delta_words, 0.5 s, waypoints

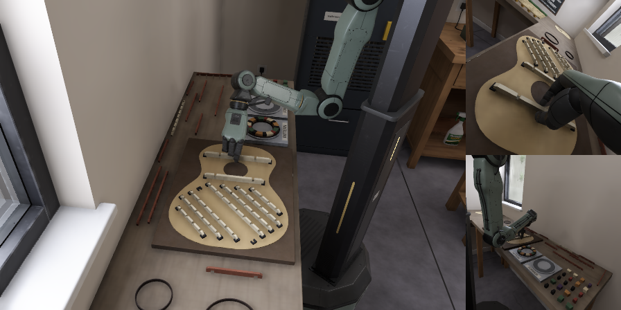R 59 824 1059, 0 100 2, -22 2 -98, 6, tips 19 38 148, 21 74 150, 8 52 87, -13 49 78. Base. Camera 865, 3 61 79, 100 -5 0

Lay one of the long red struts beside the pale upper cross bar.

R up 12 close 6t501504499i501495500m500500501r500500500 B500500500
